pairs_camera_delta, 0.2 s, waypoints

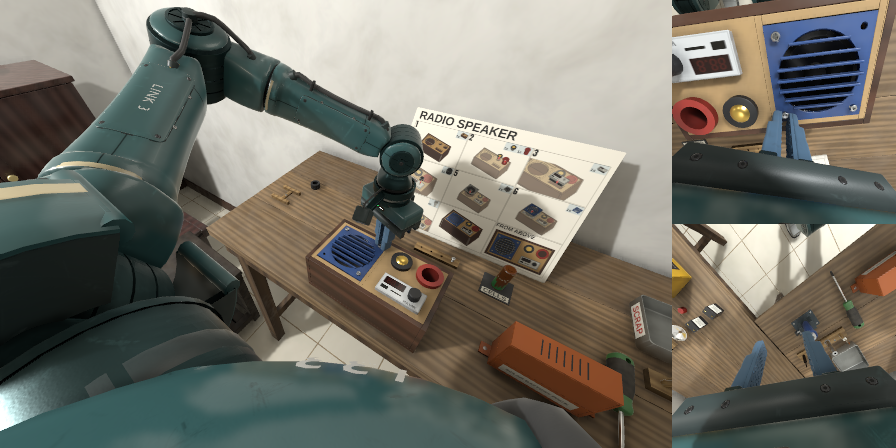R 531 254 109, 0 70 71, -52 -61 60, 49. L 98 37 535, 0 70 71, -56 -59 58, 8. Base. Head 37 45. Camera 1320, 0 -71 -71

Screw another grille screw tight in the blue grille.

R: position x=+0 y=+0 z=+0 | L: position x=+1 y=+2 z=-2 rotation rx=+0.0 ry=+21.5 rz=+21.6 grip=-7 | base forward=+0 left=+0 turn_left=+0.0
